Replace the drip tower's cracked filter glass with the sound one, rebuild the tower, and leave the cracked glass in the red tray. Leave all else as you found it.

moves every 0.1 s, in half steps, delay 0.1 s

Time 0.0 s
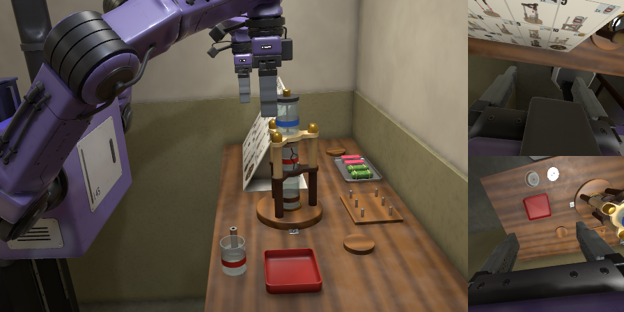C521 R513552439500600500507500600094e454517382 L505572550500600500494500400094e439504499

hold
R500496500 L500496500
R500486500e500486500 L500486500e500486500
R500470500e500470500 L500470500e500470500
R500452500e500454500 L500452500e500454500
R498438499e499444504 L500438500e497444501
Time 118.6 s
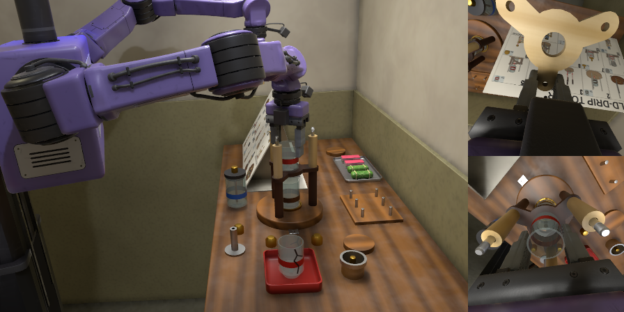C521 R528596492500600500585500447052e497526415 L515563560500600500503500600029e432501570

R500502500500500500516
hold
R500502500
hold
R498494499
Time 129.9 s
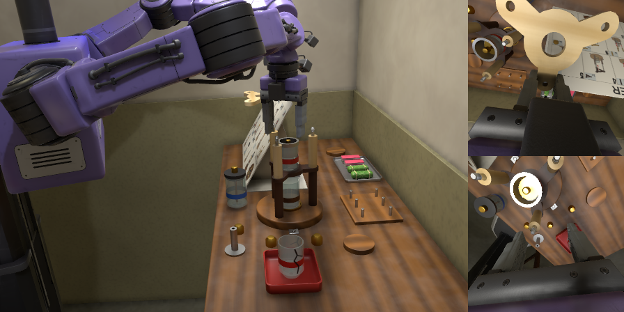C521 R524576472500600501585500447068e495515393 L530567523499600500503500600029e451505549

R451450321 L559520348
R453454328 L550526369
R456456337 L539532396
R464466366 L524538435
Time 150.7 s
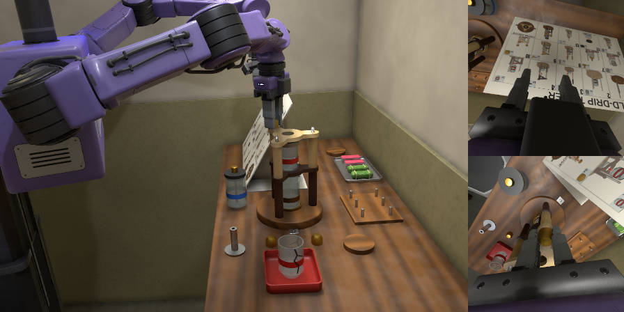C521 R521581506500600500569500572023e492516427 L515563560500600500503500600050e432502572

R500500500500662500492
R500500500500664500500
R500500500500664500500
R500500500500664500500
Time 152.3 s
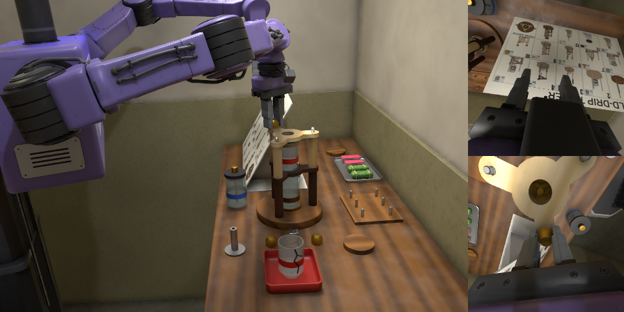C521 R521581506500600500410500456023e493521427 L515563560500600500503500600050e432502572

R500500500500666500500
R500500500500656500500
R500500500500616500500
R500500500500568500500
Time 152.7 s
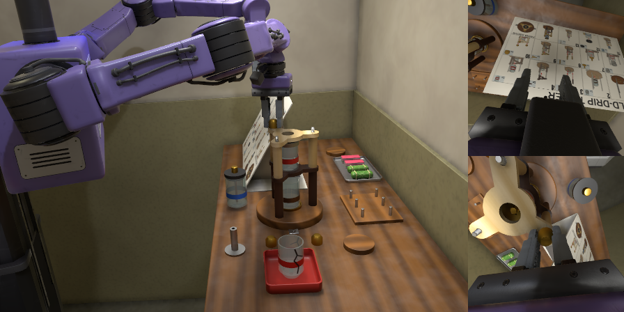C521 R521581506500600500408500540023e493521426 L515563560500600500503500600050e432503572

hold
hold
hold
hold
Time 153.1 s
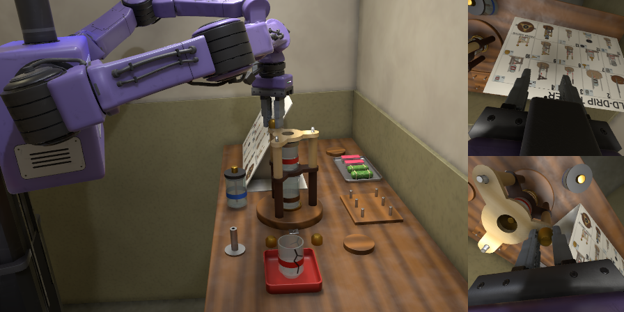C521 R521581506500600500418500557023e493522426 L515563560500600500503500600050e432503572

R500500500500452500513
R500500500500402500500
R500500500500362500500
R500498500500344500500
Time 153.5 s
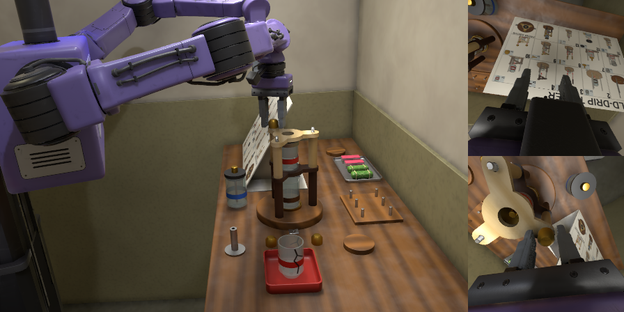C521 R521581506500600500405500533036e493522426 L515563560500600500503500600050e432503572

R500498500500338500500
R500500500500336500500
R498500499500336500500
R500500500500334500500
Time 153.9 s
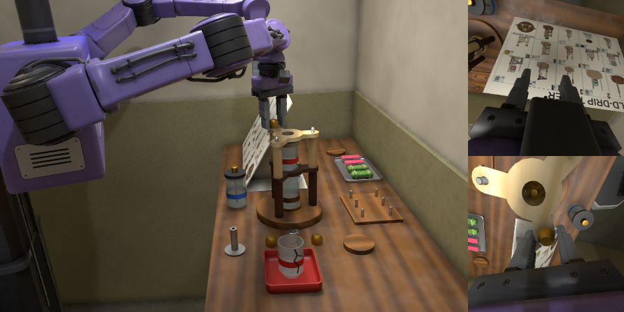C521 R521581506500600500413500450036e493520427 L515563560500600500503500600050e432503572

R500500500500334500500
R500500500500334500500
R500500500500336500500
R498500499502336501500
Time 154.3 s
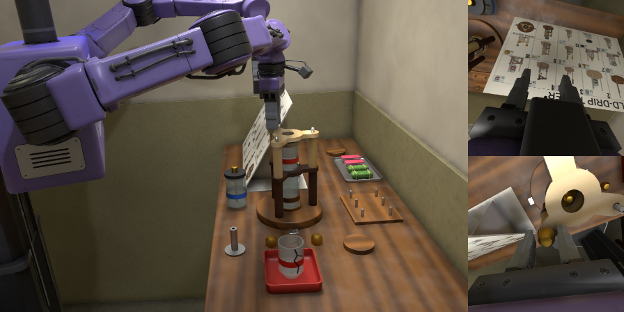C521 R521581506500600500484500401036e493519427 L515563560500600500503500600050e432503572

R498500499502336501500
R501500498501334498500
R500498500501334498500
R500498500501334498500
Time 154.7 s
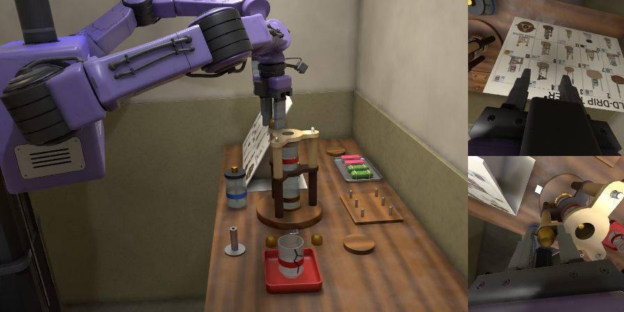C521 R521581506500600500566500425036e492518427 L515563560500600500503500600050e432503572

R500498500500336500500
R500500500500336500500
R500500500500336500500
R500500500500334500500
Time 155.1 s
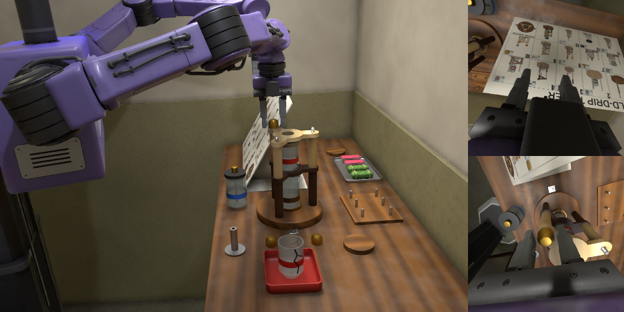C521 R521581506500600500600500503036e492517427 L515563560500600500503500600050e432503572

R500500500500334500500
R500500500500342500500
R500500500500384500500
R500500500500440500481
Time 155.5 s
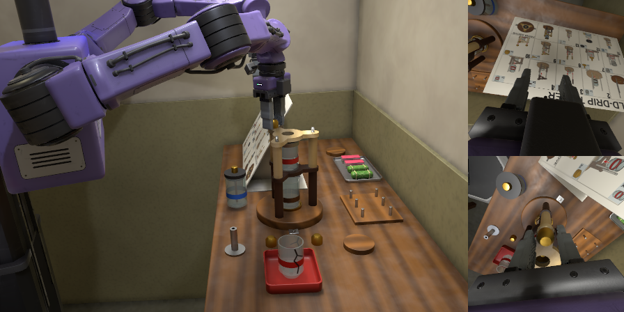C521 R521581506500600500563500578036e492517427 L515563560500600500503500600050e432503572

R500500500500520500500
R500500500500586500500
R498500499500632500500
R498500499500654500500
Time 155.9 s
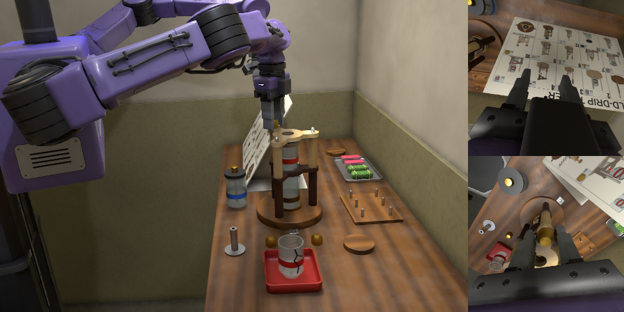C521 R521581506500600500569500572036e492517428 L515563560500600500503500600050e432503572

R498500499500662500500
R500500500500664500500
R500500500500664500500
R500500500500664500500
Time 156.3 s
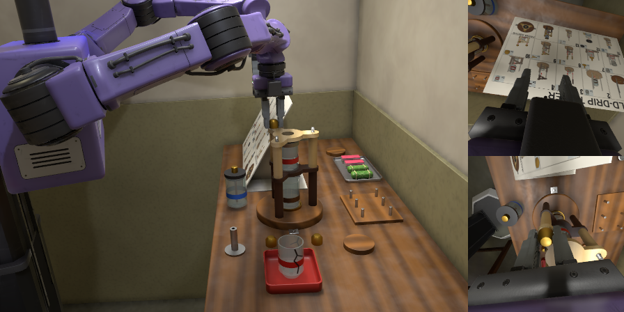C521 R521581506500600500600500495025e492517427 L515563560500600500503500600050e432503572

R500500500500666500490
R500500500500666500500
R500500500500666500500
R500500500500664500500
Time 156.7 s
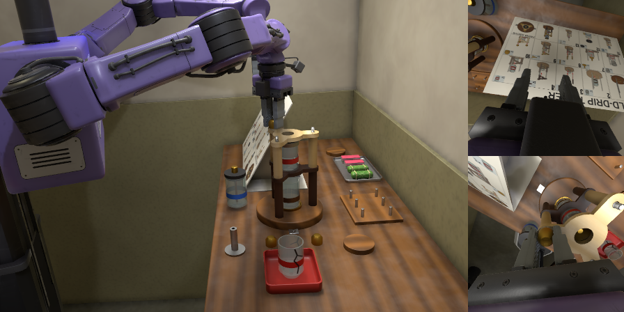C521 R521581506500600500560500420025e492518427 L515563560500600500503500600050e432503572

R500500500500664500500
R500500500500666500500
R500500500500666500500
R500500500500666500500
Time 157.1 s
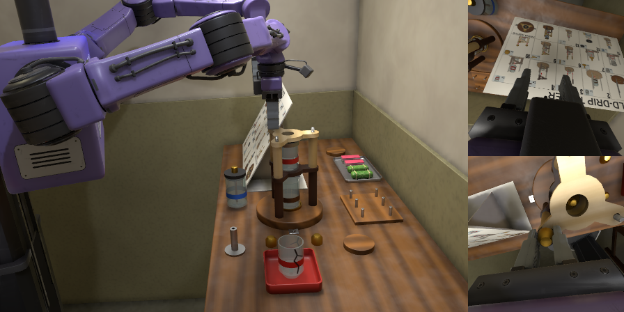C521 R521581506500600500477500403025e493519427 L515563560500600500503500600050e432503572

R500500500500666500500
R500500500502666501500
R500500500502664501500
R500500500502664501500
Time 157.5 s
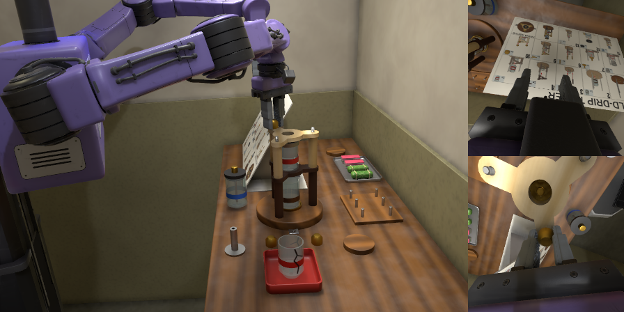C521 R521581506500600500410500457025e493521426 L515563560500600500503500600050e432503572

R500500500502664501500
R500500500502658501500
R500500500502616501500
R500500500502562501511
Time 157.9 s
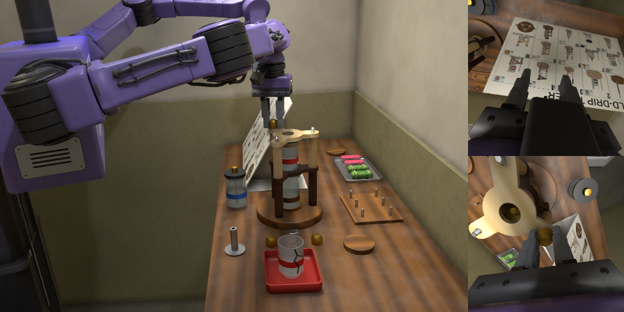C521 R521581506500600500408500540025e494522426 L515563560500600500503500600050e432503572

R500500500502482501500
R500500500500414500500
R500500500500368500500
R500498500500346500500
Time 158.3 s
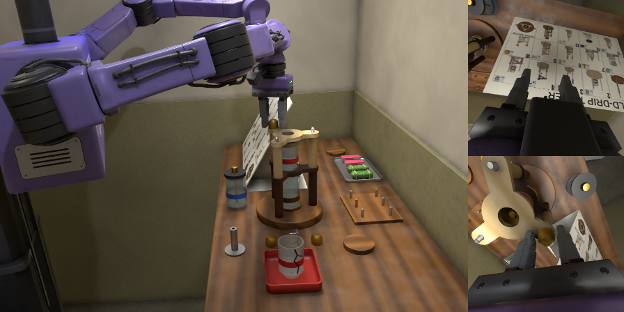C521 R521581506500600500405500533036e494523426 L515563560500600500503500600050e432503572

R500500500500338500500
R500498500501336498500
R500500500501334498500
R498500499500334500500
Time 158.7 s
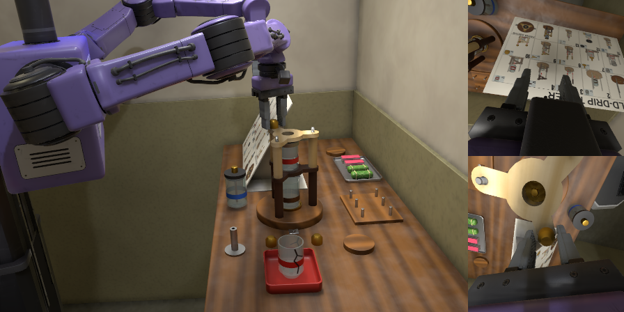C521 R521581506500600500413500450036e493521427 L515563560500600500503500600050e432503572

R498500499500334500500
R500498500500336500500
R500498500500336500500
R500500500500336500500
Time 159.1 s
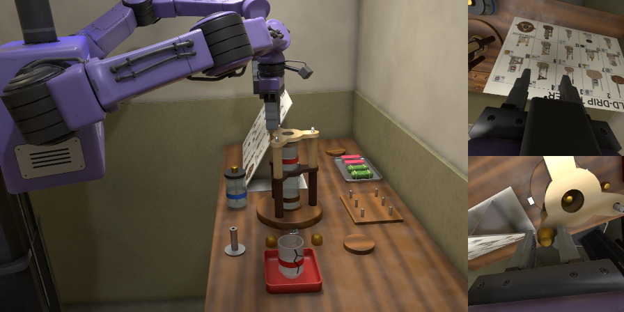C521 R521581506500600500484500401036e493520427 L515563560500600500503500600050e432503572

R500500500501334498500
R500500500500334500500
R500500500500334500500
R500500500500336500500
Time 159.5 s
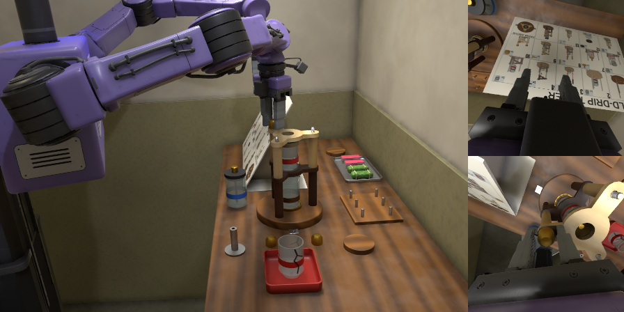C521 R521581506500600500566500425036e492518427 L515563560500600500503500600050e432503572

R500500500502336501500
R500500500502336501500
R500500500500334500500
R500498500501334498500
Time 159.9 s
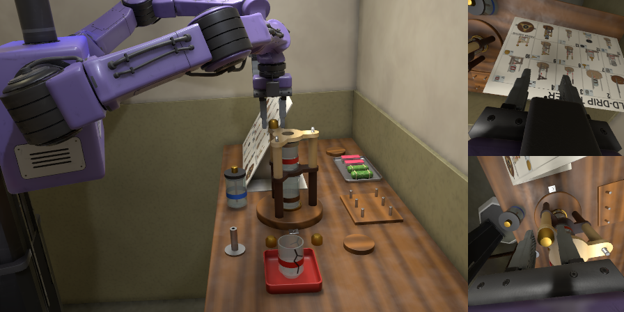C521 R521581506500600500600500503036e492518427 L515563560500600500503500600050e432503572

R498500499501334498500
R498500499500344500500
R500500500500384500500
hold
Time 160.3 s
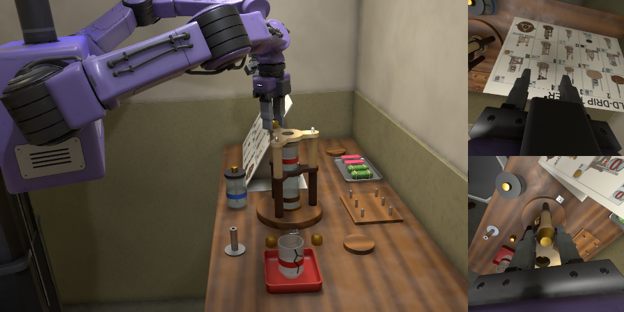C521 R521581506500600500563500578036e492517427 L515563560500600500503500600050e432503572

R500500500500470500500
hold
hold
hold
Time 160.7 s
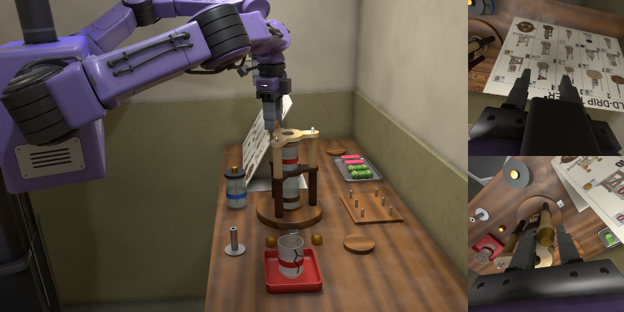C521 R521582506500600500546500589036e492517427 L515563560500600500503500600050e432503572

R500498500500548500481
R500498500500594500500
R500500500500632500500
R500500500500648500500
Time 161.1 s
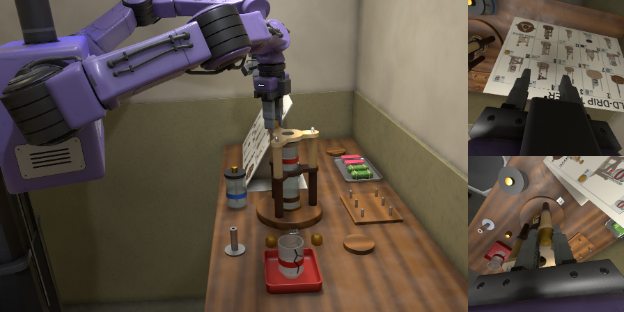C521 R521581506500600500568500574025e492517427 L515563560500600500503500600050e432503572

R500500500500654500500
R500500500500656500500
R500500500500658500500
R500500500500658500500
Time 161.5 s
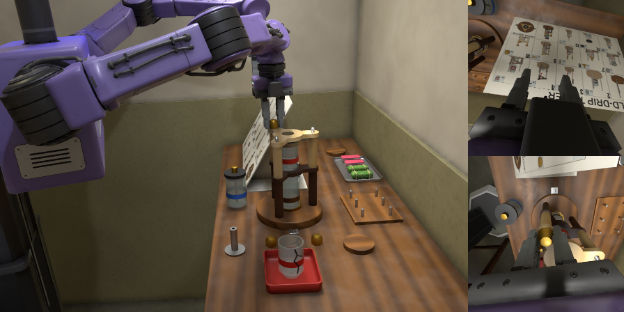C521 R521582506500600500600500501025e492517427 L515563560500600500503500600050e432503572

R500500500500658500500
R500500500502658501500
R500500500502658501500
R500500500502656501500
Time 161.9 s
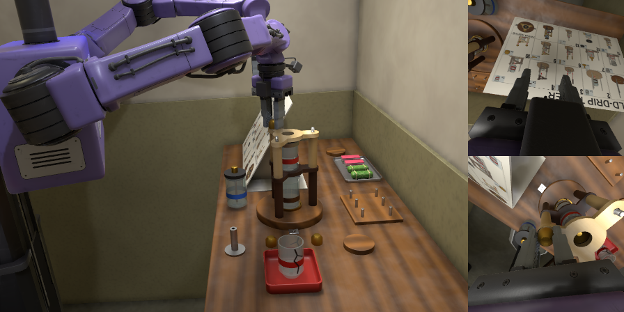C521 R521582506500600500567500426025e492518427 L515563560500600500503500600050e432503572

R500500500502656501500
R500500500502656501500
R500500500502658501500e501502498
R500500500500658500500
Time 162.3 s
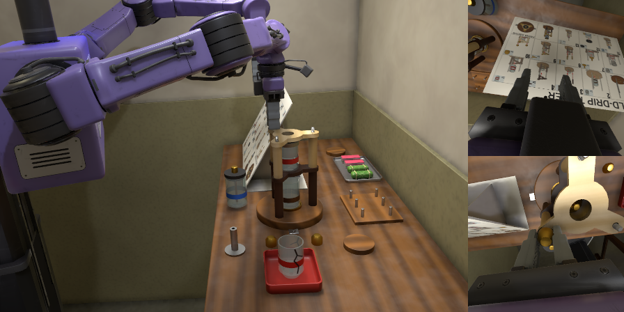C521 R521582506500600500491500400025e493519427 L515563560500600500503500600050e432503572

R500500500500658500500
R500500500500654500500
R500500500500634500500
R500500500500610500500
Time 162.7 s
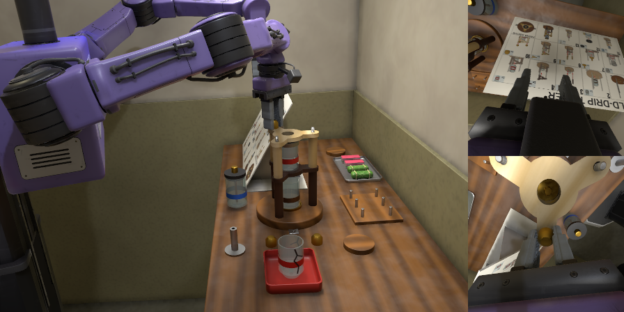C521 R521582506500600500420500440025e493520427 L515563560500600500503500600050e432503572

R500500500500584500500
R500500500500568500500
R500500500500554500500
R500500500500544500500
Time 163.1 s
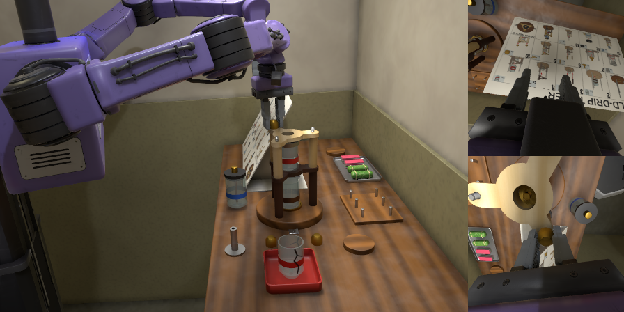C521 R521582506500600500401500483025e493521427 L515563560500600500503500600050e432503572

R500500500500530500500
hold
hold
hold
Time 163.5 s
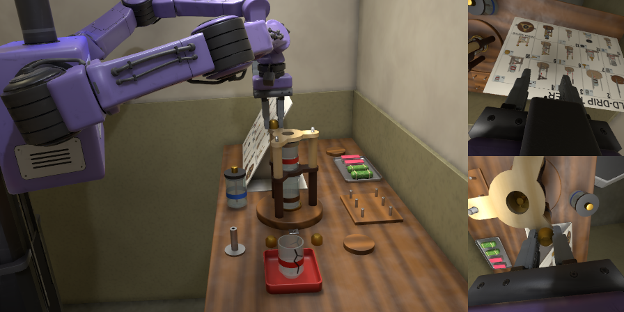C521 R521582506500600500400500499025e493521427 L515563560500600500503500600050e432503572

hold
hold
R500500500500508500500
R500500500500514500500
R500500500500520500500
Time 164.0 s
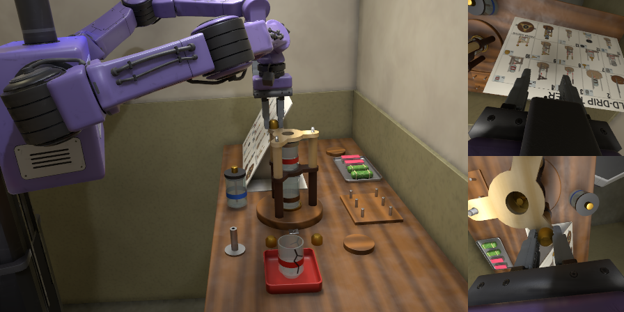C521 R521582506500600500400500502025e493521427 L515563560500600500503500600050e432503572

R500500500500522500500
R500500500500524500500
R500500500500524500500
R500500500500524500500
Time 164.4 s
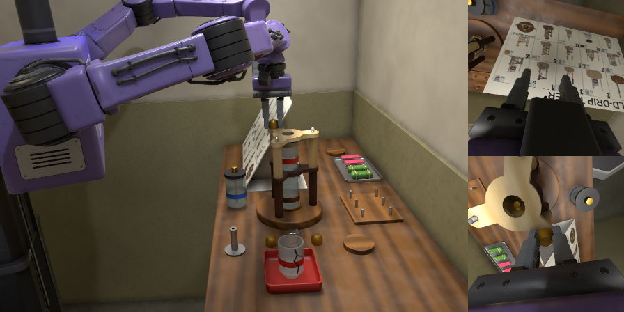C521 R521582506500600500401500513025e493521427 L515563560500600500503500600050e432503572

R500500500500524500500
R500500500500526500500
R500500500500526500500
R500500500502522501500
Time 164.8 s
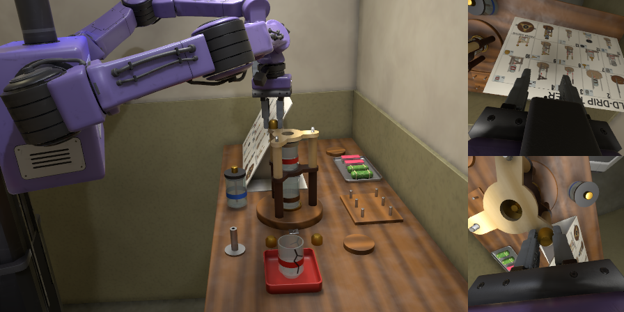C521 R521582506500600500403500525025e493521427 L515563560500600500503500600050e432503572

R500500500502516501500
R500500500500512500500
R500500500500510500500
R500500500500508500490
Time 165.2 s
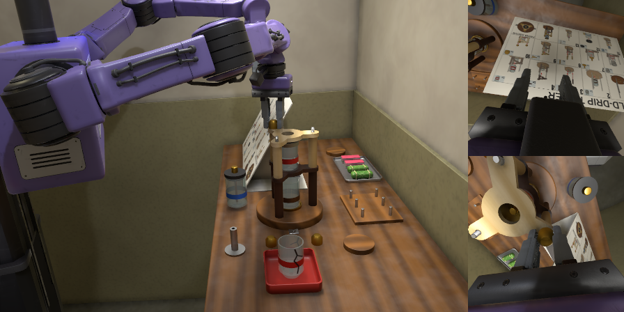C521 R521582506500600500406500533025e493522426 L515563560500600500503500600050e432503572

R500500500500510500500
R500500500500514500500
R500500500500518500500
R500500500500522500500
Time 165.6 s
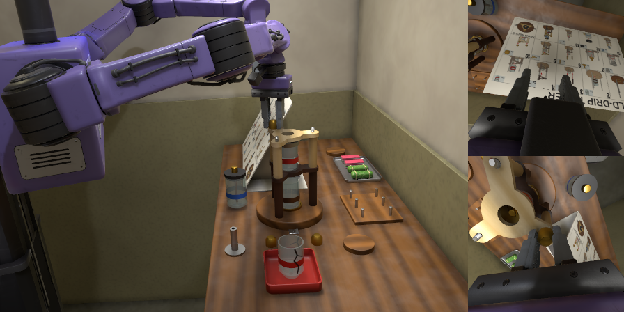C521 R521582506500600500408500538025e493522426 L515563560500600500503500600050e432503572

R500500500500524500500
R500500500500524500500
R500500500500522500500
R500500500500516500500
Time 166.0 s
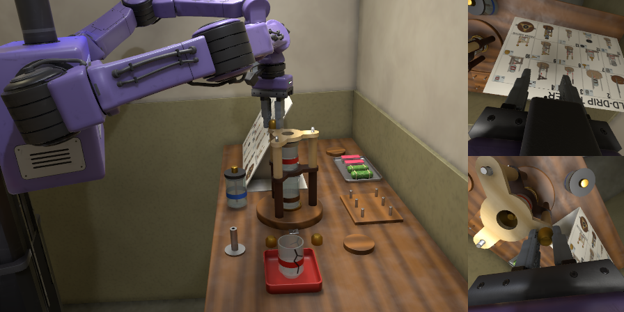C521 R521582506500600500413500550024e493522426 L515563560500600500503500600050e432503572

hold
hold
hold
R500500500500500500500
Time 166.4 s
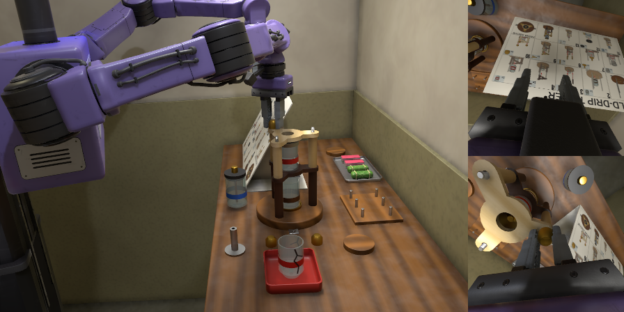C521 R521582506500600500416500554023e493522426 L515563560500600500503500600050e432503572

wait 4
R498500499500514500500
R498500499500528500500e507528498
R498500499500530500500
hold
hold
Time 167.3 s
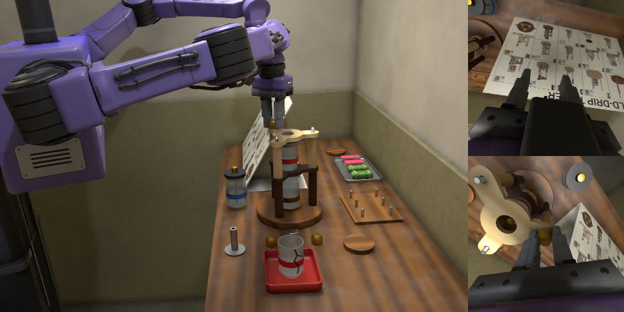C521 R521582506500600500421501561023e494525426 L515563560500600500503500600050e432503572

hold
hold
hold
R498500499500502500519
